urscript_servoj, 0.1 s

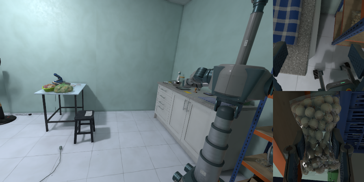R joints -28 8 8 134 -45 -16 -36, 411 -350 299, 96 -24 11, 11 -2 -99, 41. L joints 57 48 -66 133 36 -84 -118, 466 129 295, 63 -16 -76, -25 -97 0, 96. Torso joints 413. Base. Camera -945 -242 584, 56 79 -25, 82 -56 9
servoj([-0.4895, 0.1403, 0.1461, 2.3444, -0.7873, -0.2847, -0.6309]) # right
rq_move(146) # right
servoj([0.9917, 0.8342, -1.1523, 2.3298, 0.6273, -1.4705, -2.0630]) # left
rq_move(0) # left
set_torso([0.413])
set_base([0.000, 0.000, 0.0000])

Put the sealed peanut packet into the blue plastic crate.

servoj([-0.4915, 0.1314, 0.1346, 2.3544, -0.7978, -0.2887, -0.6401]) # right
servoj([0.9845, 0.8557, -1.1465, 2.3384, 0.6309, -1.4532, -2.0652]) # left
set_base([0.010, -0.020, -0.0012])
